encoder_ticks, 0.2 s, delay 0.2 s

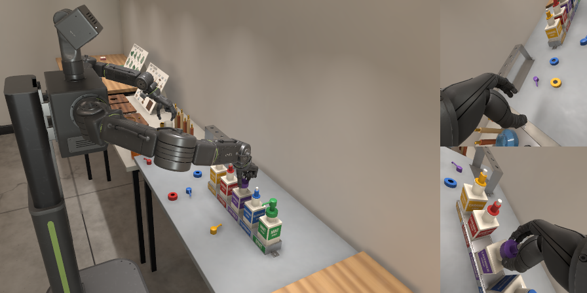R joints 98 67 -119 98 93 -32 -4, 538 -316 155, -1 -1 -100, 85 53 -1, 32, tips 13 17 104, 20 61 105, 6 62 105, -8 33 51, -17 33 46. L joints 84 81 -94 125 72 -47 20, 453 268 203, 0 0 -100, -87 50 0, 45, tips 12 -11 104, 20 -68 105, 5 -68 106, -8 -34 55, -18 -33 50. Torso joints 754. Base. Camera -46 -1177 829, 43 78 -45, 88 -47 4
3165,2815,696,3158,3104,1681,2000,32,13,17,104,20,61,105,6,62,105,-8,33,51,-17,33,46,3003,2966,977,3465,2863,1516,2273,45,12,-11,104,20,-68,105,5,-68,106,-8,-34,55,-18,-33,50,754,0,0,2048

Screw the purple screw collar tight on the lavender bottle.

3136,2778,728,3291,2577,1401,2959,17,14,32,101,19,54,104,5,54,103,-8,33,49,-17,33,44,3003,2966,978,3465,2862,1516,2274,45,12,-10,104,20,-68,105,5,-68,106,-8,-34,55,-18,-33,50,753,0,0,2048
